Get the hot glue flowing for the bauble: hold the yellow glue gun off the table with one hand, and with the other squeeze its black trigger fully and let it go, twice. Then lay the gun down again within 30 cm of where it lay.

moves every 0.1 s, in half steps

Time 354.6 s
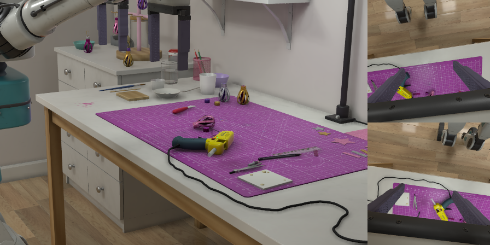C515 R492561624500600500447500585128e472505552 L449562699500600500447500585128e389507742

R500500500500500500460 L500500500500500500470
R506504510503510499460 L508502498499490497500
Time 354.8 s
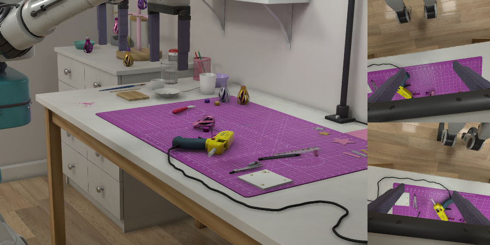C515 R492561624500600500448500586128e472505552 L449562699500600500447500585128e389507742

R517510526505526498460 L522506494497476494500
R531518547507546499500 L540514490493458489500
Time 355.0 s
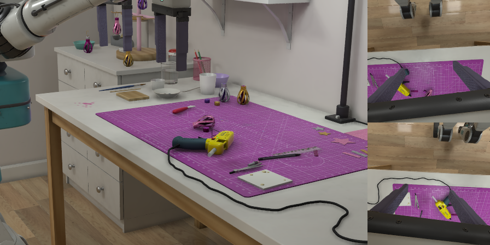C515 R495562628501600502460498591098e472505554 L452562698503600499437503578118e389507742

R541528565512564500469 L554520487490442485500
R548538573514574499500e516498546 L561522486488434481500
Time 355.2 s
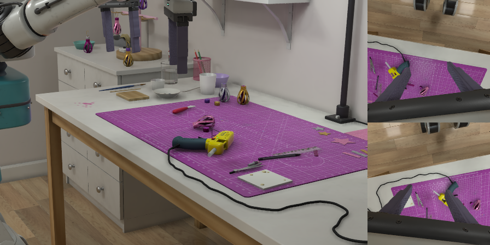C515 R499566635502600506485494599088e474505559 L459565696510599496421510560098e390508741

R549542572515576502500e515500547 L561524486485432482500
R549542572517576503500e516506546 L560528488480430482500
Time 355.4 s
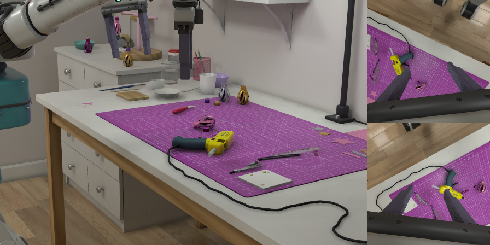C515 R505570643503599511514489598078e476505564 L465568695518598494409519537098e391509741

R549544572519576504500e516510546 L561528486478430483500
R546548570518576505500 L558530487476432486500
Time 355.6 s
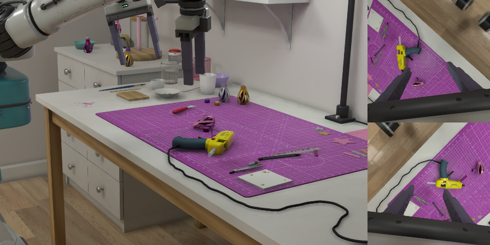C515 R510575651505599516542483589078e478506569 L472571694526596491404526510098e392510741

R544550569518574508500 L556532486473434487500
R544554569519574511500 L556534486471434486500
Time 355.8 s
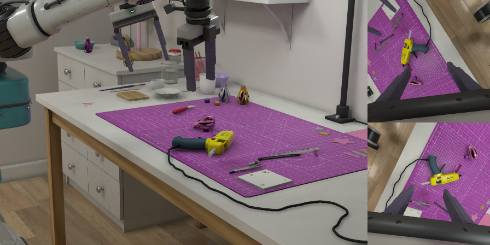C515 R515581658507598520565480573078e479508575 L478575692533594489406531482098e393513741

R543556566521574512500 L554534487468436487500
R542558563520574514500 L552534486466436487500e505522503
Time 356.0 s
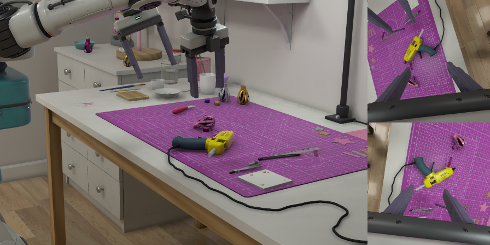C515 R519587665508596525584480550078e481511580 L484578691540590486415531457098e394515741

R541560562522574515500 L551538487463438488500e505522503
R535566559522574517500 L548540488459440491500
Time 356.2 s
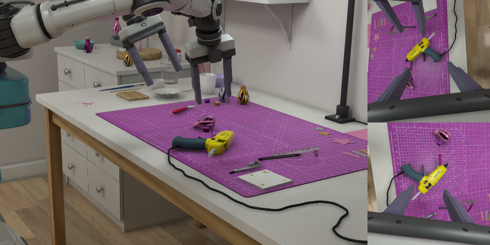C515 R524594672510595530596483523078e482515586 L490583689547587484429526434098e395518741

R534570554523572520500 L545542489457440491500
R529568546521566519500e504536537 L540540490458446492500
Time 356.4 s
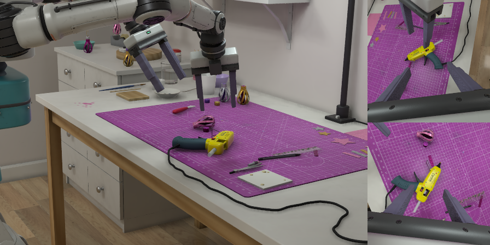C515 R527602678511593535599490496078e483520590 L495588688554582481447515417098e396522742

R520560537519556515500 L530536492465454494500
R512546523514542512500 L519526495472466496500
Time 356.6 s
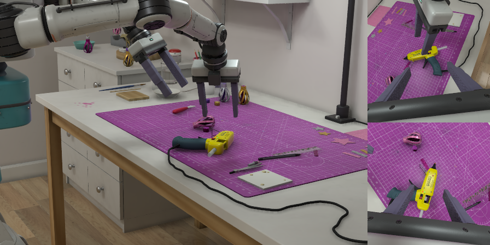C515 R529608682513592538597496476078e483523594 L498591687558579480461505408098e396526742

R506530513509526508500 L512518495481480496500
R503516506505514503500 L507510499490490497500
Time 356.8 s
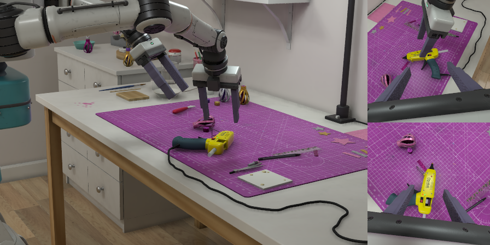C515 R530611683514591540595500468078e483525595 L499593687560577479467500406098e397528742

hold
hold
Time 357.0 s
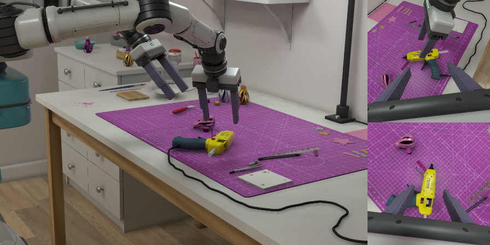C515 R530611683514591540594500467078e483525595 L499593687561576479467500406098e396529743

hold
R502504501
R505522507
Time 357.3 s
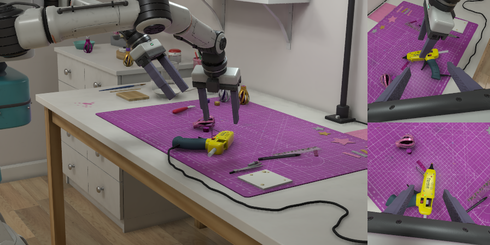C515 R530611683514591540594500467078e483526595 L499593687561576479467500406098e396529743

R507542516
R510556522502500501500
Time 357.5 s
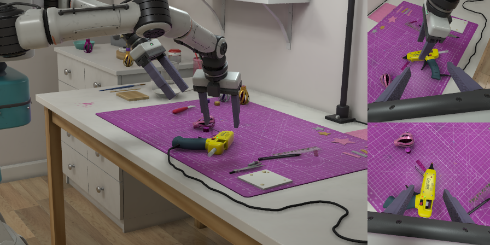C515 R530616684514591540595500467078e483529598 L499593687561576479467500406098e396529743

R510562527
R510558524
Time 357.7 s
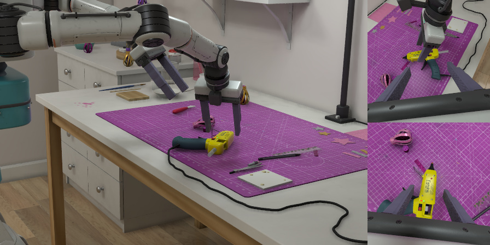C515 R532623687513591540595501467078e483535602 L499593687561576479467500406098e396529743

R507548520501500498460
R504532514501500498460
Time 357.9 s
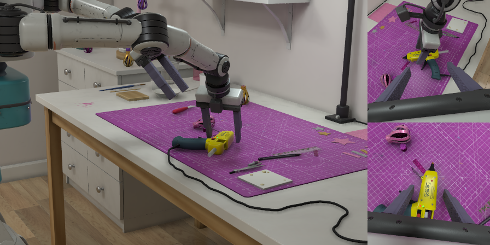C515 R532628689513591540595501468078e482540606 L499593687561576479467500406098e396529743

R502518508500500500460
R502506504500500500460
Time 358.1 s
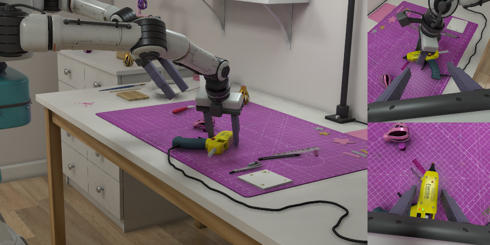C515 R533631690513591540595501468054e481542608 L499593687561576479467500406098e396529743

R502502501500500500471
hold
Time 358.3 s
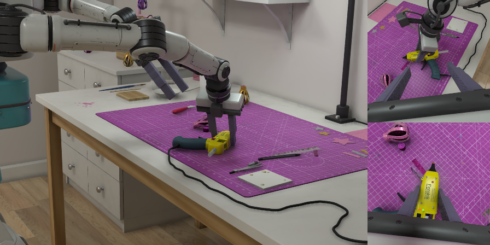C515 R533631691513591540595501468045e481543608 L499593687561576479467500406098e396529743

R500500500
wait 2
R500486500
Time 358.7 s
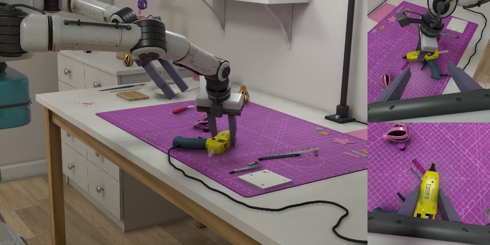C515 R533631690513591540595501468045e481543608 L499593687561576479467500406098e396529743

R500470500
R502446501
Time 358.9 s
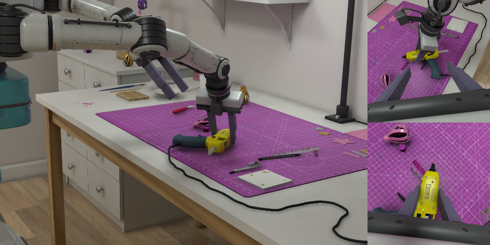C515 R533628691514590540595500468045e481541607 L499593687561576479467500406098e396529743

R500432500
R501430498
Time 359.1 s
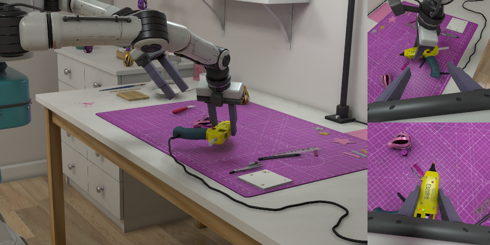C515 R533621691514590540595500468045e482536605 L499593687561576479467500406098e396529743

R500438500
R500456500
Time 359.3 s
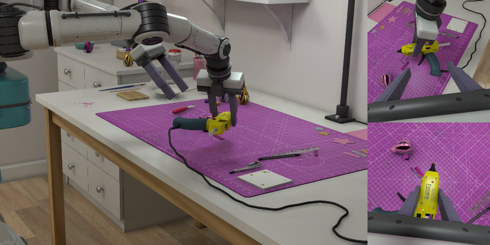C515 R533614691514590540595500468045e482532604 L499593687561576479467500406098e396529743

R500474500
R498488499
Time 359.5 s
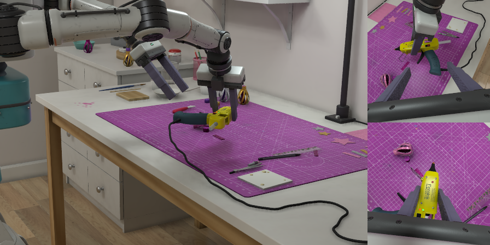C515 R533611691513590540595500468045e482531604 L499593687561576479467500406098e396529743

hold
hold
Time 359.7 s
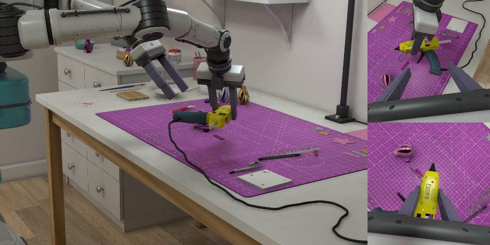C515 R533611690513590540595500468045e482530604 L499593687561576479467500406098e396529743

hold
L509516496
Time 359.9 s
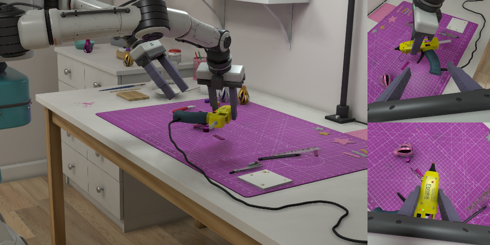C515 R533611690513590540595500468045e482530604 L499593687561576479467500406098e396529743

L522534494
L538554489
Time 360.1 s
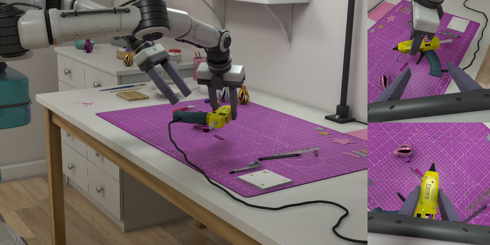C515 R533611690514590540595500468045e482530604 L502598686561576479467500406098e398531741

L547564485
L543562485502498501500
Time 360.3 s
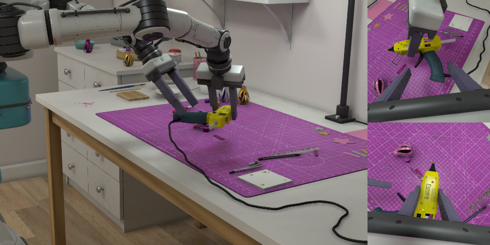C515 R533611691514590540595500468045e482530604 L508606684560577479467500406098e403536737

L536550488
L527532490500500500500
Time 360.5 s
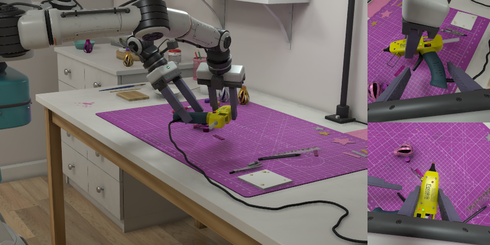C515 R533611691514590540595500468045e482530604 L511611683560577480468500405098e406539732

L515520494500500500460
L506508497500500500460
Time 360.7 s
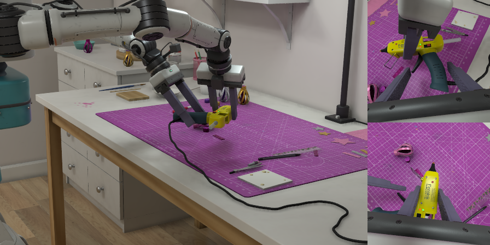C515 R533611691513590540595500468045e482530604 L512612682560577480467500405098e407541730

L502502497500500500460
L497500489
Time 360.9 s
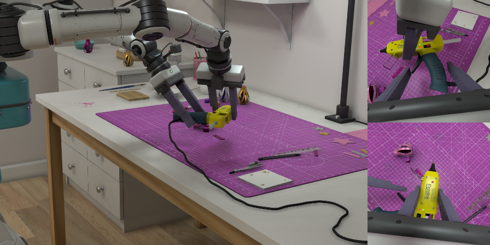C515 R533611690513590540595500468045e482530604 L513612682560577479468500405090e408542730

L494500485
L495498484498500499467
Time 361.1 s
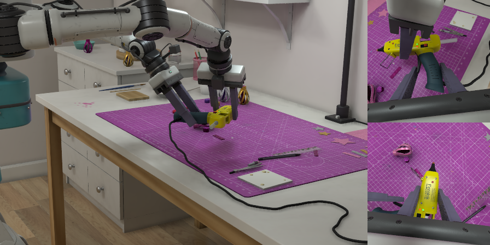C515 R533611690514590540594500467045e482530604 L512612680560577480468500405060e408541730

L499498497
L499498497
hold
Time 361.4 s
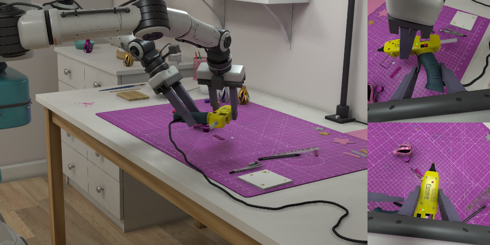C515 R533611690514591540595500468045e482530604 L512612680560577480469500405060e408541730

hold
L501498498501502498529
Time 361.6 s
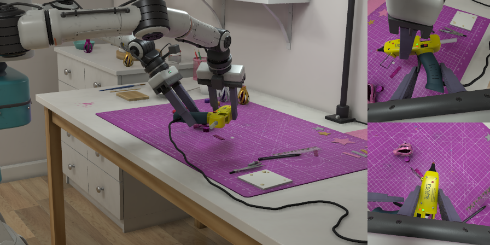C515 R533611690514590540595500468045e482530604 L512612680560577480469500405060e408541730

L503498502
L504498509
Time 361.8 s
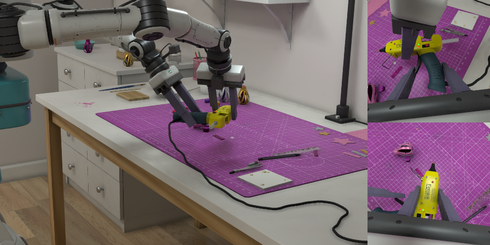C515 R532611690512591540595501469045e482530603 L512612681561577481469501405082e408541730

L504498509498502499526
L501500507
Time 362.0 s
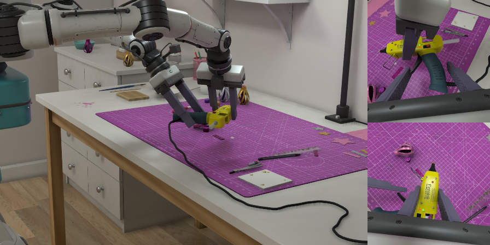C515 R533611691513590541595501468045e482530604 L513612682561577480468500405096e408542730

L502500505500502500460
L500500500500500500460
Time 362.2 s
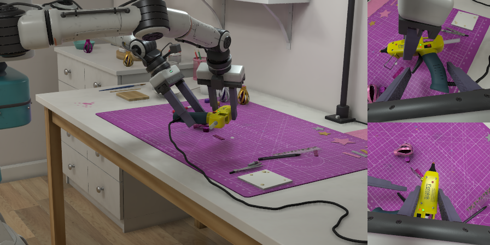C515 R533611691514590540595500468045e482530604 L513612682560577479467500405096e407542730

L498500496500500500460e504494498
L497500489e506488494
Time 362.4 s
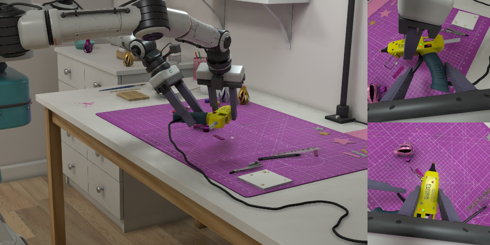C515 R533611690514590541595500467045e482530604 L512612682560577479468500405075e407541730

L494500483500500500463e502492497
L498500492
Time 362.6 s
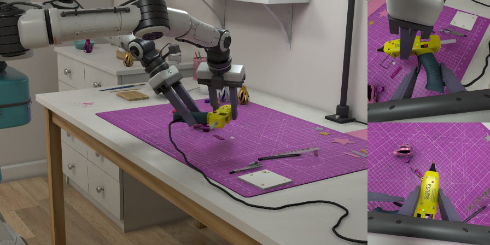C515 R533611691514590541595500467045e482530604 L512612680560577480468500405060e408540730

L498500495
hold
hold
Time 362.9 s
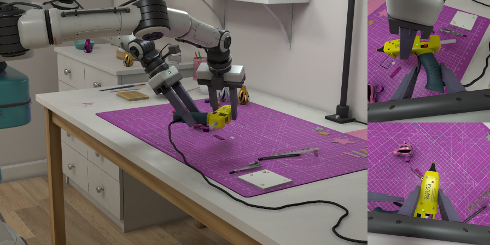C515 R533611690514590540595500468045e482530603 L512612680560577480469500405060e408540729

hold
hold
L501498498500502500528
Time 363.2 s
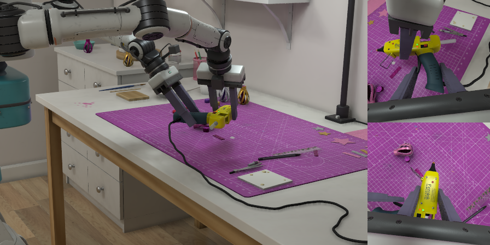C515 R533611690514590540595500468045e482530604 L512612680560577480468500405060e408540729

L500498500
L501498503
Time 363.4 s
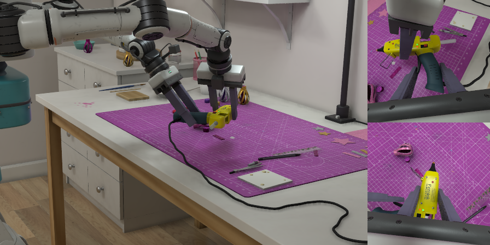C515 R533611690513590540595500467045e482530604 L512612680560577480468500405060e408540729

L504500509
L505500512500502500529
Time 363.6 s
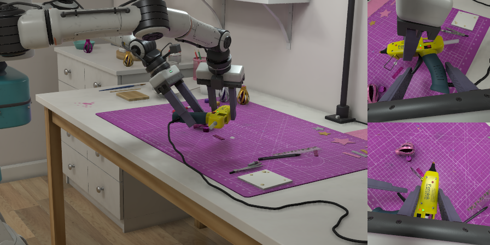C515 R533611690513591540595501469045e482530604 L513612681560577479468500405096e408540730

L500500504500502500500
L501500507
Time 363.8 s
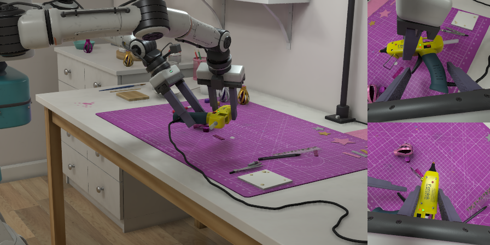C515 R533611691513590541595500468045e482530604 L513612682560577479467500405097e408541730

hold
hold
L500500500
